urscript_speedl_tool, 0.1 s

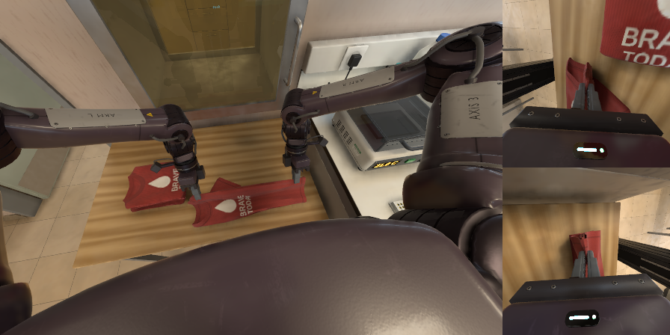R 169 565 288, 14 91 -39, 17 -41 -90, 4. L -191 565 223, 8 91 -40, -16 41 90, 5. Base. Camera 643, 0 86 51, 100 0 0

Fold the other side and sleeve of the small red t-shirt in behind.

speedl(in_tool([0.000, -0.054, 0.008, -0.12, 0.06, 0.03]), a=5) # right
rq_move(240) # right
speedl(in_tool([0.000, 0.058, 0.003, 0.15, 0.02, -0.01]), a=5) # left
rq_move(240) # left
set_base([0.000, 0.000, 0.00])
